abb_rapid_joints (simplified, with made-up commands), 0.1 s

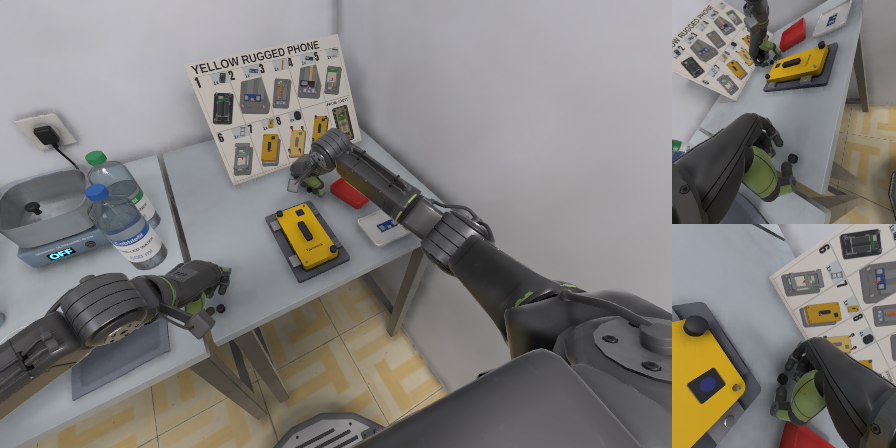R joints 51 22 -40 68 33 -64 -3, 660 -198 0, 9 -20 -98, 91 42 0, 16, tips 17 26 106, 17 68 108, 7 44 74, -10 40 66, -22 40 58. L joints 48 44 -66 124 41 -69 36, 410 77 23, 1 -1 -100, -78 62 -1, 14, tips 17 -27 107, 17 -68 108, 6 -43 74, -10 -40 66, -21 -39 59. Torso joints 362. Base. Head -23 49. Camera 95 -30 537, 60 -26 -76, -39 -92 0
T_ROB_R: MoveAbsJ [51.0,22.0,-39.9,67.9,32.6,-63.8,-2.7], v10, fine, tool0;
T_ROB_R: g_MoveTo 15.5;
T_ROB_R: Set_thumb [16.8,25.7,106.3];
T_ROB_R: Set_index [17.2,68.5,107.7];
T_ROB_R: Set_middle [6.6,43.9,73.6];
T_ROB_R: Set_ring [-10.1,40.4,65.6];
T_ROB_R: Set_little [-21.7,39.6,58.5];
T_ROB_L: MoveAbsJ [48.4,43.6,-66.1,124.4,40.6,-68.8,35.5], v10, fine, tool0;
T_ROB_L: g_MoveTo 13.6;
T_ROB_L: Set_thumb [17.2,-26.8,106.6];
T_ROB_L: Set_index [17.2,-67.6,107.7];
T_ROB_L: Set_middle [6.3,-43.2,73.8];
T_ROB_L: Set_ring [-9.9,-40.4,65.9];
T_ROB_L: Set_little [-21.5,-39.3,59.5];
Set_torso [361.7];
Set_base [0.0,0.0,0.0];
Set_head [-23.1,48.9];

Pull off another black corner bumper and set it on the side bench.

T_ROB_R: MoveAbsJ [51.4,22.0,-39.9,68.2,32.7,-64.4,-2.7], v30, fine, tool0;
T_ROB_R: g_MoveTo 15.7;
T_ROB_R: Set_thumb [16.6,25.2,106.2];
T_ROB_R: Set_index [17.2,68.4,107.6];
T_ROB_R: Set_middle [6.6,43.9,74.1];
T_ROB_R: Set_ring [-10.1,40.5,65.8];
T_ROB_R: Set_little [-21.2,39.6,58.9];
T_ROB_L: g_MoveTo 13.7;
T_ROB_L: Set_thumb [17.0,-26.5,106.0];
T_ROB_L: Set_index [17.7,-68.2,107.5];
T_ROB_L: Set_middle [6.3,-43.3,73.9];
T_ROB_L: Set_ring [-10.0,-40.6,65.4];
T_ROB_L: Set_little [-21.2,-39.2,58.8];
Set_base [-0.1,0.0,0.0];
